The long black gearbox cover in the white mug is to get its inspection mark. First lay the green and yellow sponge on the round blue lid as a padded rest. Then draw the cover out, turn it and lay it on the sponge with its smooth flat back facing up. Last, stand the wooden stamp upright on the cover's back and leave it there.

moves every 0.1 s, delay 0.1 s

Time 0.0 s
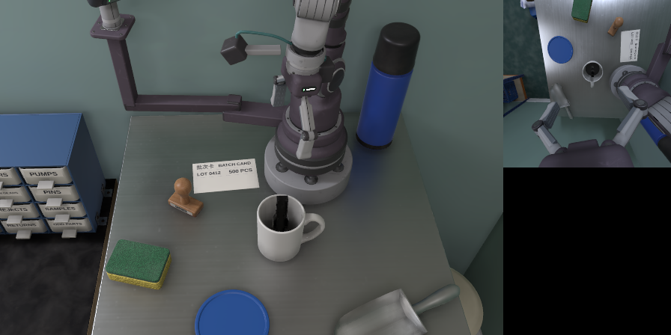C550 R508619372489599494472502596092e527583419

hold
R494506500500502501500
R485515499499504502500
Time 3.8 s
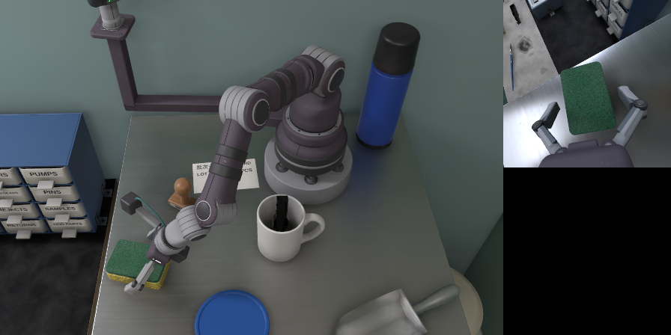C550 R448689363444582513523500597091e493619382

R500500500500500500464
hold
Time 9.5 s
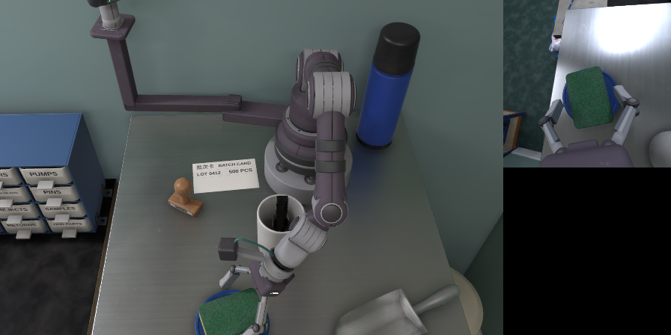C550 R489679338446582481467501594082e521607376

R511468513492526489500
R512474514491529488500
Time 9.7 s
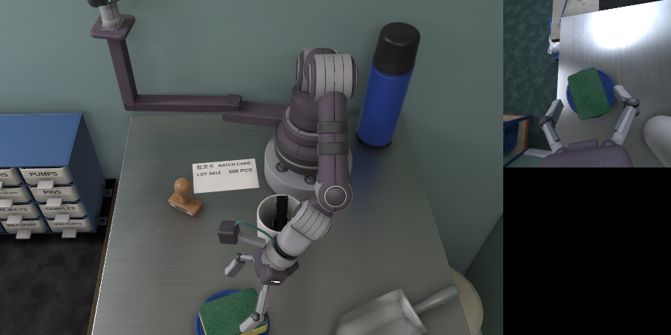C550 R490673339449584484479506598082e521602379

R514479515491530488500
R514482515491530488500
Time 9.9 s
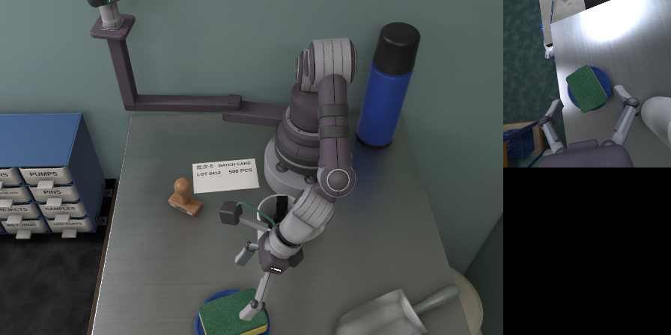C550 R493669342452587488496512599082e521599382

R514483516491530488500
R514484516492530487500
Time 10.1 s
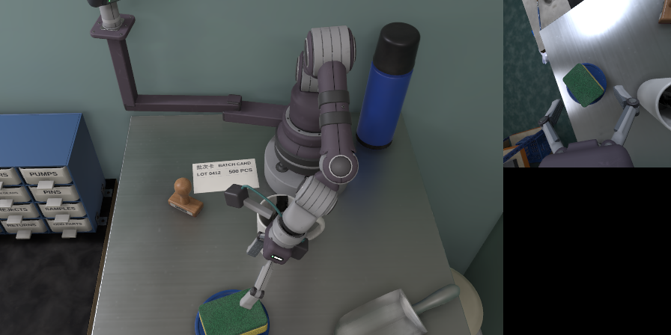C550 R495665344457590491515517597082e520596385

R514485516492530487500
R513485516492531487500
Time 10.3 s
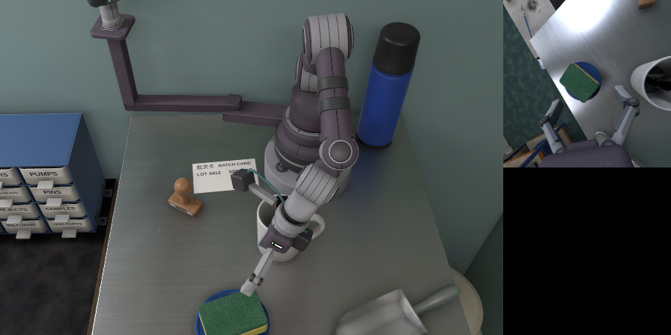C550 R497663347462592493533520592082e519594387

R513486517492531487500
R513486518492531488500
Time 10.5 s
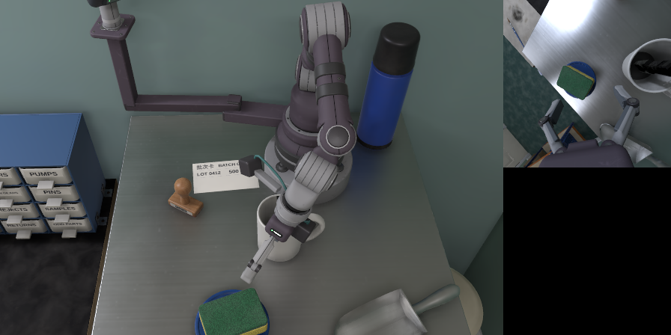C550 R500660350468595495551521584082e519591390

R512487520491530488500
R511487522491530488500
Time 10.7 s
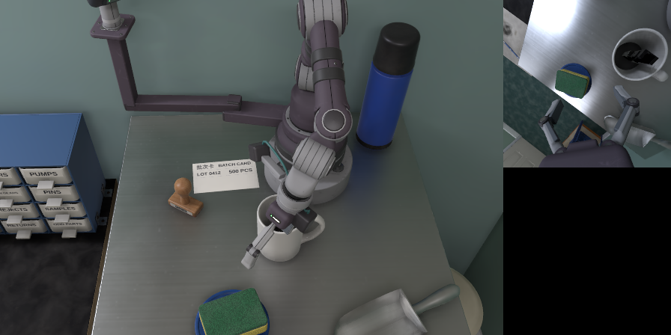C550 R502658353474597495566521572082e518589394

R510488525491530487500
R509489527492531487500
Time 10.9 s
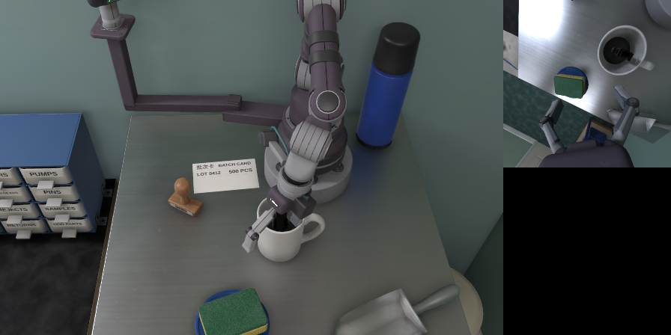C550 R504656357480598494579520558082e518587399

R508491530492531487500
R507492530492530487500
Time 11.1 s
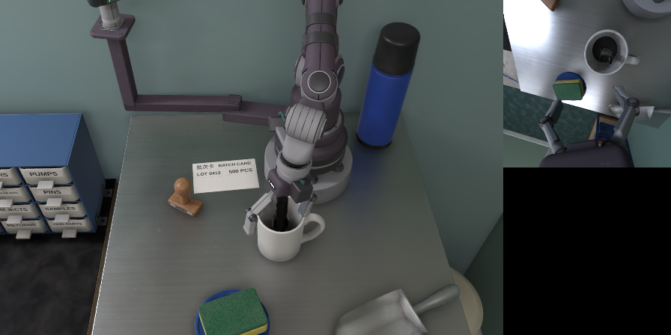C550 R505654361486599492589516542082e519585405

R506493530492528488500
R505494527493525489500
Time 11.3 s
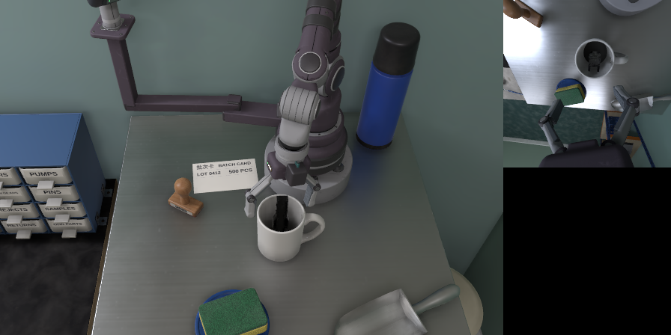C550 R506652367492599489596511525082e521583411

R505494524494522490500
R504496518496517492500
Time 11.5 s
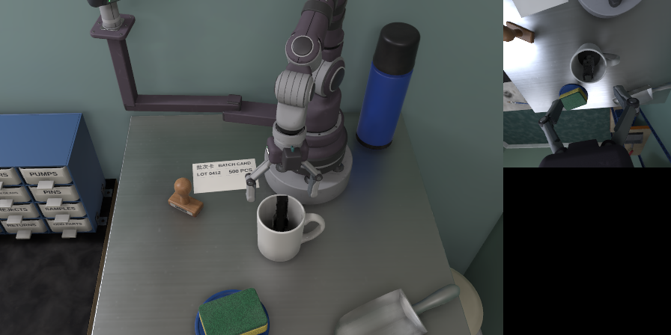C550 R507651371496599485599505510082e525583416

R502497511
R501499505499505498500
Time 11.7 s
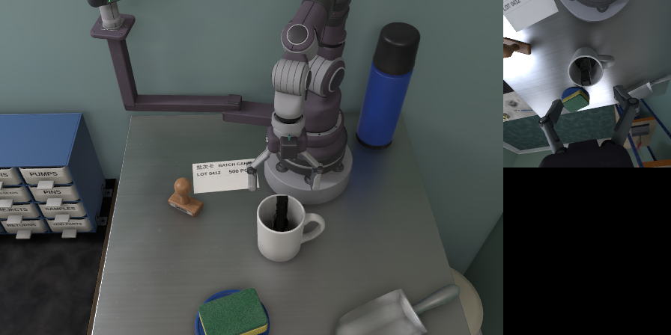C550 R508651374499599483600501500082e527583420

R500500501
hold
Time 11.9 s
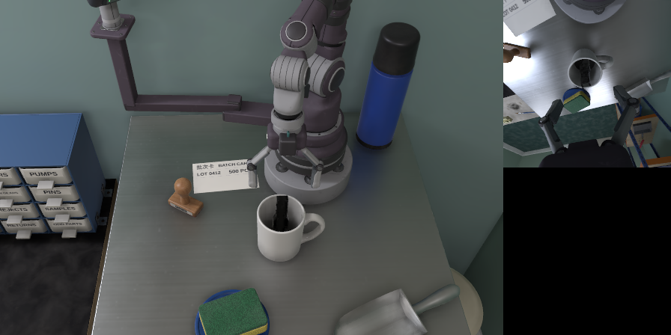C550 R508650375500598483600500498082e528583421

hold
R500508500500499500462
R500516500
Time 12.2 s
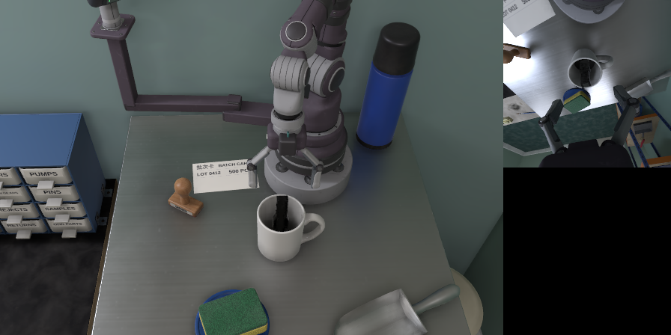C550 R508650375500598483600500497082e528583421

R500521500
R500521500
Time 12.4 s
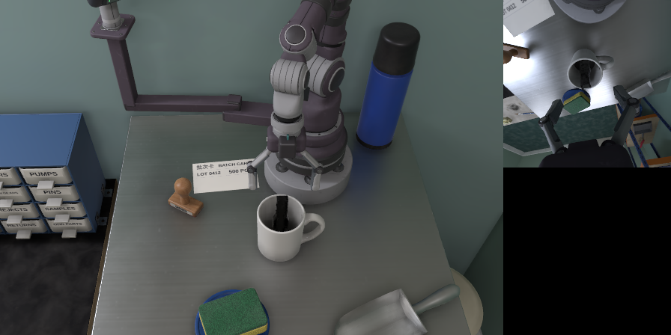C550 R508653375500598483600500498082e527583420

R500519500
R500515500
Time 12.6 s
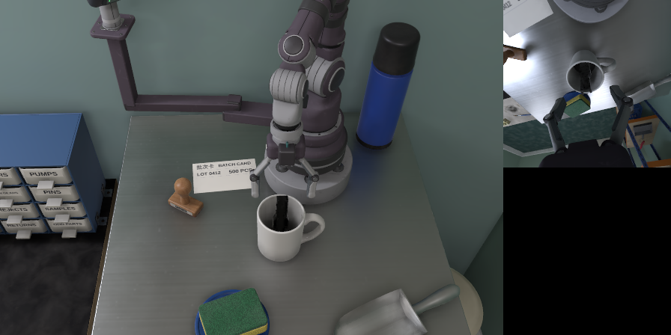C550 R508656375500598483600500498069e526583418

R500509501
hold
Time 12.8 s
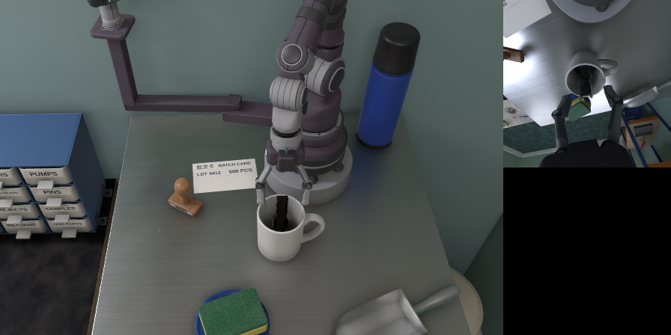C550 R508659375500598483600500498051e524583417

hold
hold
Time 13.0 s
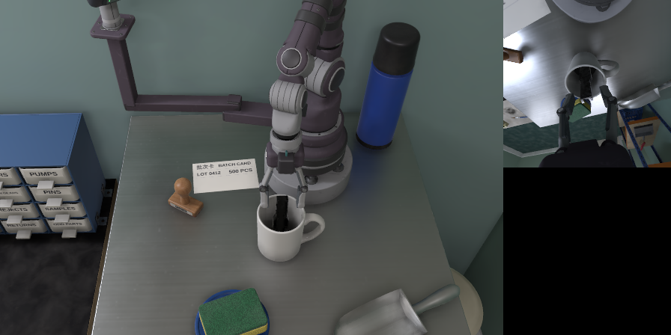C550 R508660375500598483600500498044e524583416

R500500500500500500465
hold
hold
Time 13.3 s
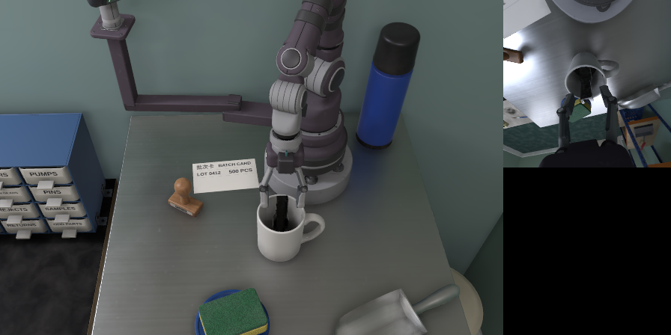C550 R508660375500598483600500498044e524583416

hold
hold
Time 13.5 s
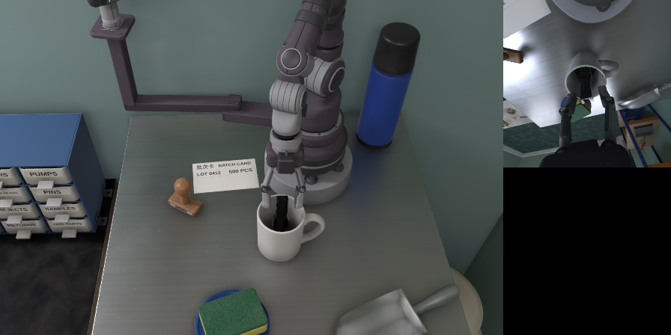C550 R508660375500598483600500498035e524583416

hold
hold
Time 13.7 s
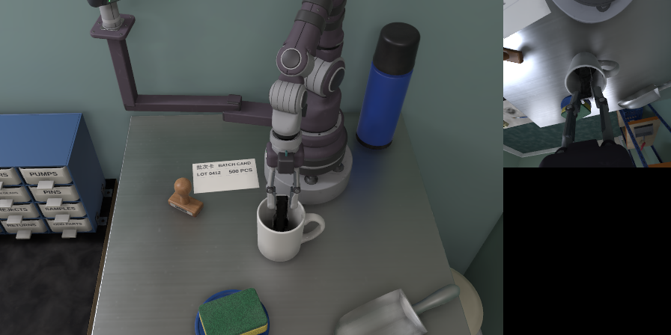C550 R508660375500598483600500498018e524583416

hold
hold
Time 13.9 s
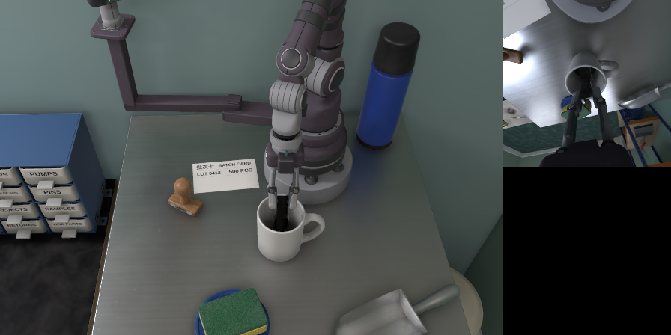C550 R508660375500598483600500498018e524583416

hold
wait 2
R500487500
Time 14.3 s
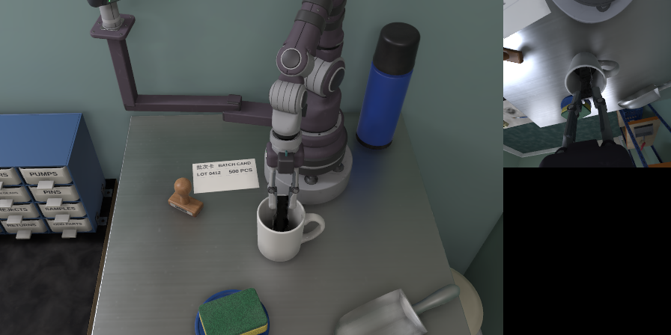C550 R508660375500598483600500498017e524583416

R501473499501499501500
R505461496504494506500
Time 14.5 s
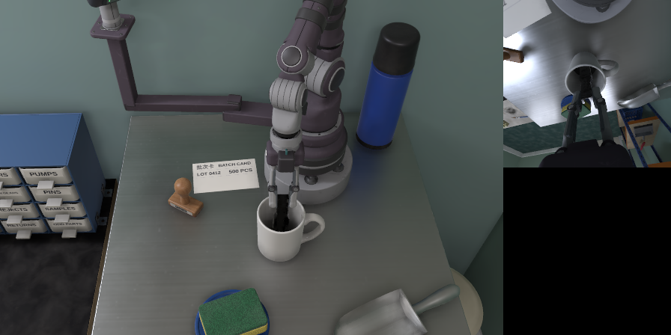C550 R508658375500598483600500498017e524583417

R511458493508487512500
R517462490512482517500
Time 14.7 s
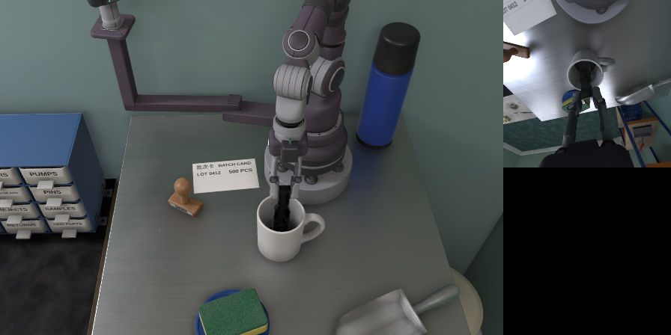C550 R509651374497599485600504502017e527583420

R520469489514479519500
R519479490513482516500
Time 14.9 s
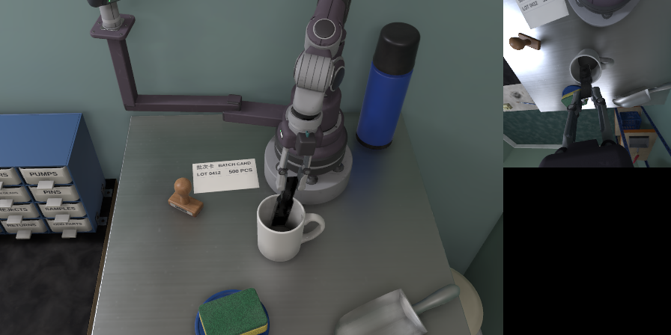C550 R511645373487599491598514514017e528583421

R516487492510486512500
R512492494507490509500
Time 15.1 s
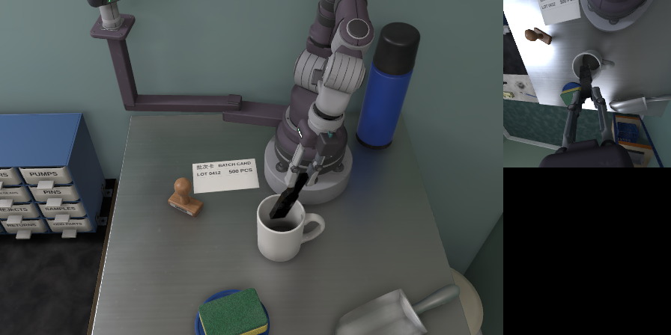C550 R514641371478598497594522525017e528583419

R510494494505491507500
R509494494505492507500
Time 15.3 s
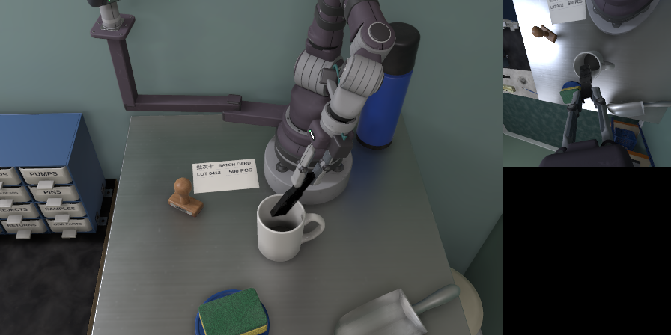C550 R516640370474596500591525532017e527583416

R509495496506492507500e485505465
R507496498507492508500e493507465
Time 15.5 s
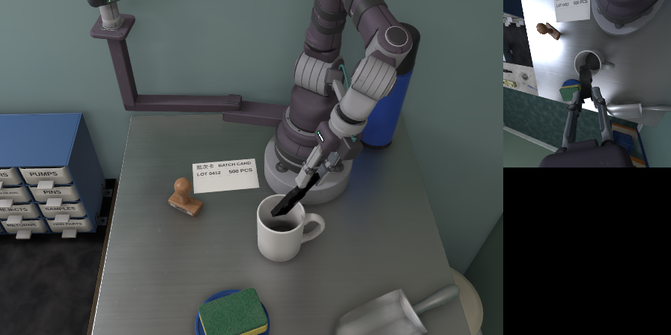C550 R518639369470595501589528537017e525583412

R505497500508492509500e506507473
R503498499508492510500e518506482
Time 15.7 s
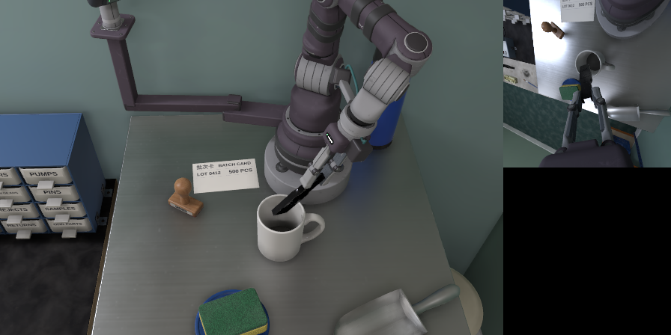C550 R519639368466594503586530542017e523584406

R503498498508492510500e526506489
R502498495508490511500e531507492
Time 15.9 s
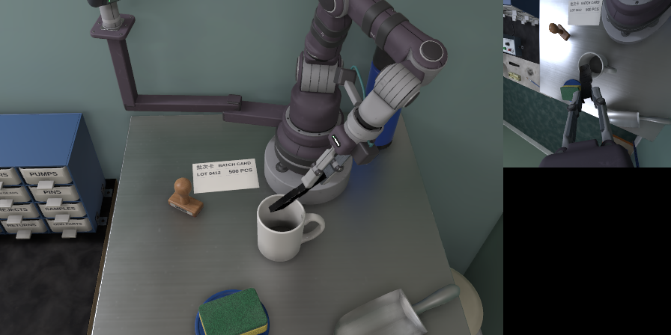C550 R520638368460592506582532548017e525585402

R500499492509487514500e535510492
R498501490511484517500e536513490
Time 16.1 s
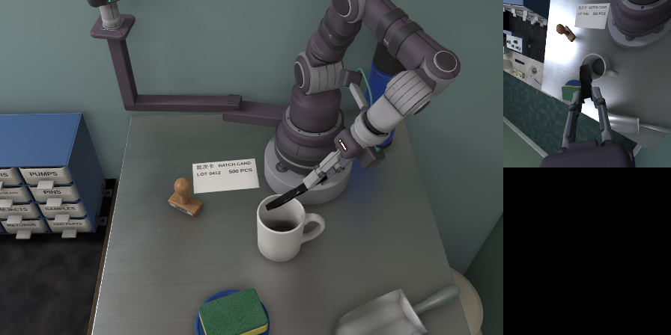C550 R520638368454589508577534554017e530586401

R495507487512481520500e534517489
R492514484514479521500e531519488
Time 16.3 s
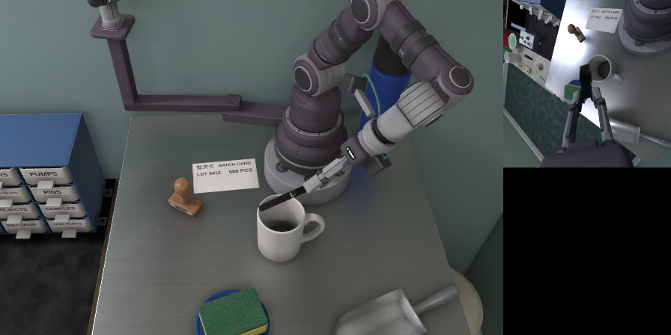C550 R520639366445583509567538564017e536588399

R489521481515478522500e528522486
R488527480516478521500
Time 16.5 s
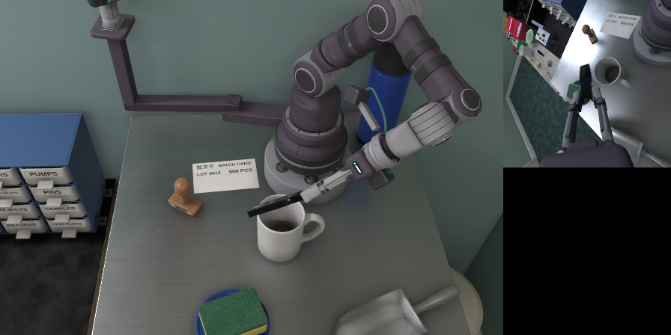C550 R518641363434574508554540574017e542591397

R487531479516477521500
R487533478516477521500
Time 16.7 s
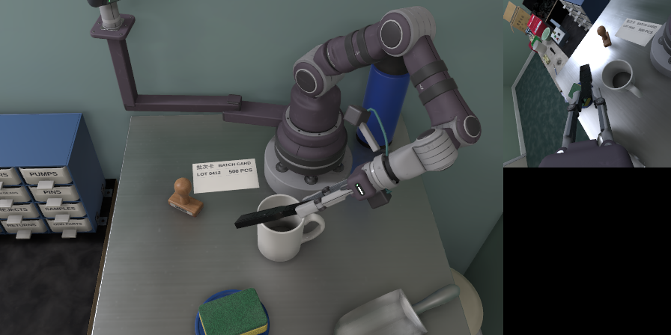C550 R516646360424564506538538584017e546596394

R486535478516477521500
R486536478515477521500
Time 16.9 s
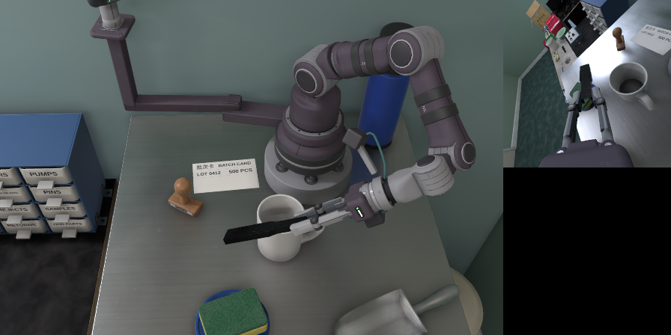C550 R514651356416554500522534592017e550601391

R486537478515477521500
R486537479515477521500
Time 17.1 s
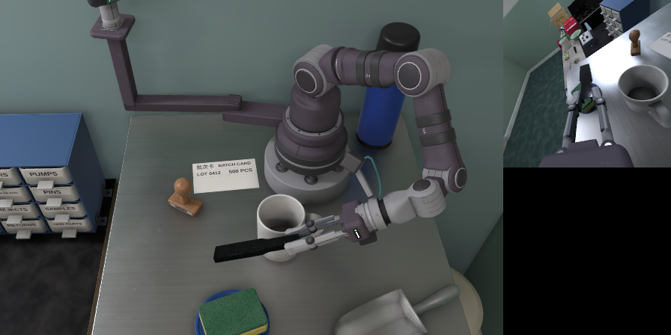C550 R511657352410543493506527596017e553608388

R487535480515478520500
R488534482514480518500
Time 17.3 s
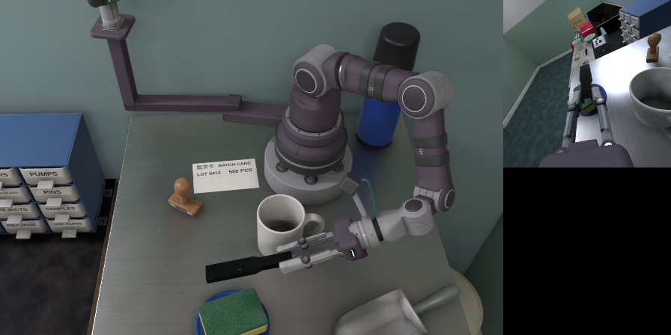C550 R509663348407532484490518598017e555616386

R490532485512483515500
R492529489509487511500
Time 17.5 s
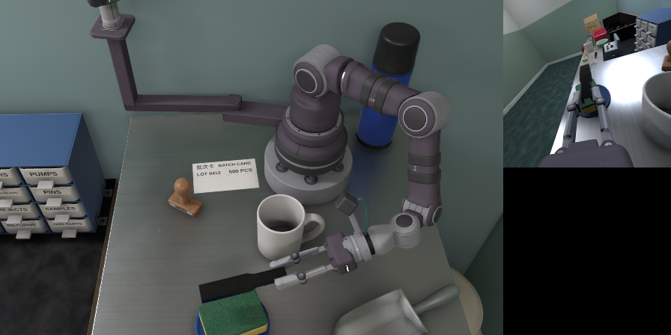C550 R507669345406523476477508597017e557624384

R495520494505492507500
R498510497502496503500
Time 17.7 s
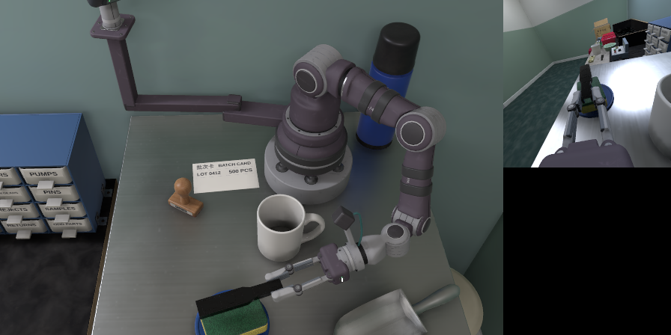C550 R506674343406518470470501595017e557631384

hold
hold
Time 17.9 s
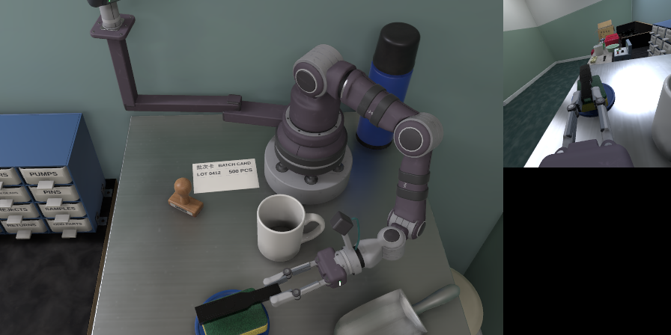C550 R505675343407517468468500595017e557634384

hold
R500508500
R500515501
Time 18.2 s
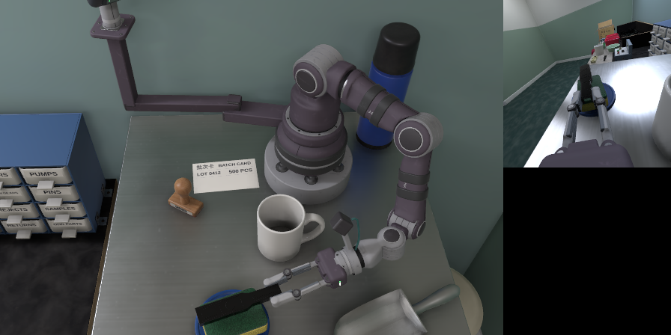C550 R505675343407517468467500595017e557634384

R500518501500500501500
R500515501
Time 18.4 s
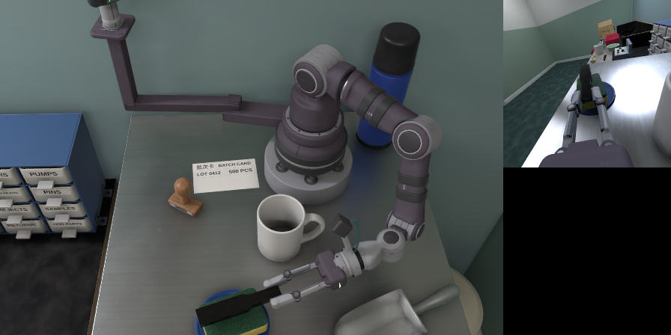C550 R505677343407517468468500595017e557636384

R501510500
hold
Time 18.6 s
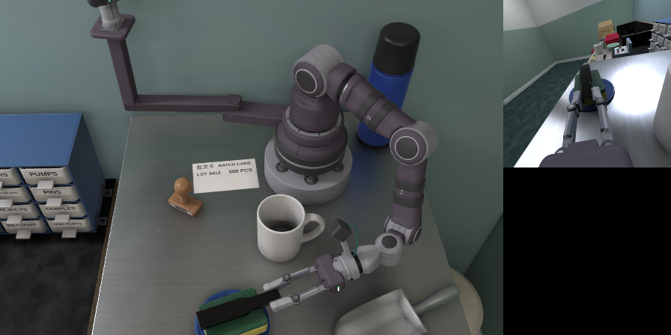C550 R505680343407516468467500595017e557639384

hold
hold
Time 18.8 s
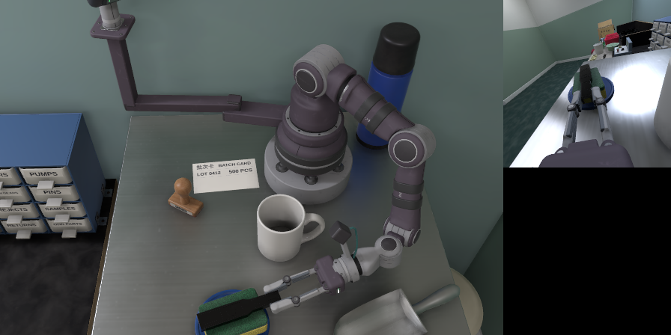C550 R505682343407516468467500595017e556640385

hold
R500500500500500500523
hold
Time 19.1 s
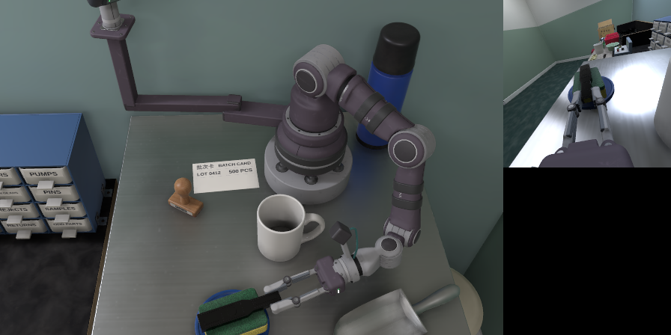C550 R505682343407517468467500595017e556641385

hold
hold
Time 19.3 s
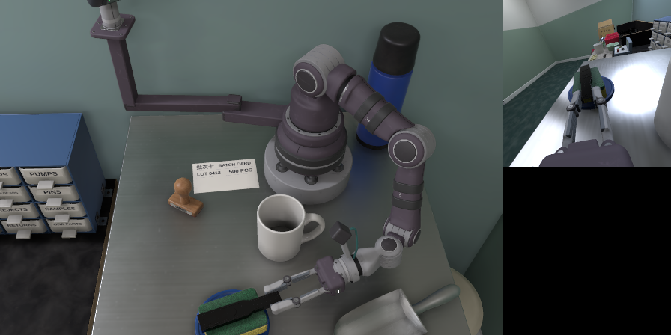C550 R505682343407517468467500595021e556641385

hold
hold
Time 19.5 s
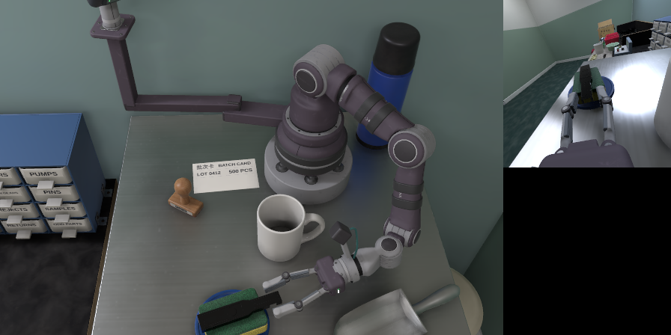C550 R505682343407517468467500595037e556641385

hold
hold
R507489502500500499518
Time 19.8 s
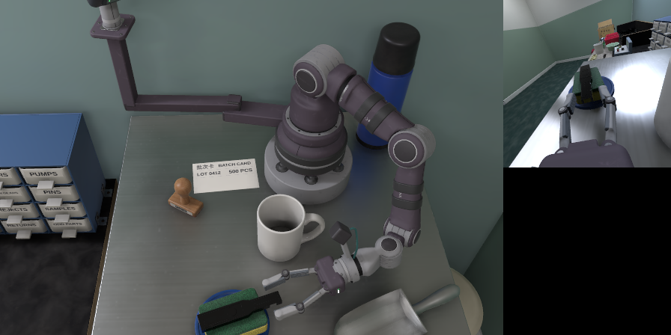C550 R505682343407517468467500595041e556641385

R513478504500501498500
R510467502501505494500
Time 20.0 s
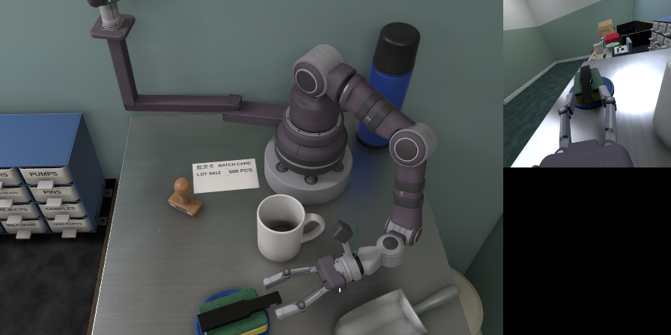C550 R507680343407517468467500595041e557640385

R501463501502509489500
R488464506502512485500
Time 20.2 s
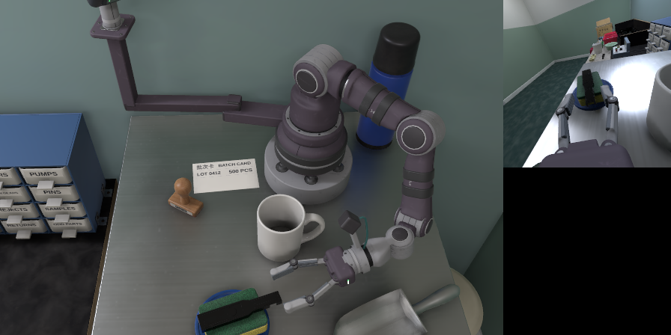C550 R509674344407521471470501595050e558634385

R478469514502514482500
R470477524502514482500
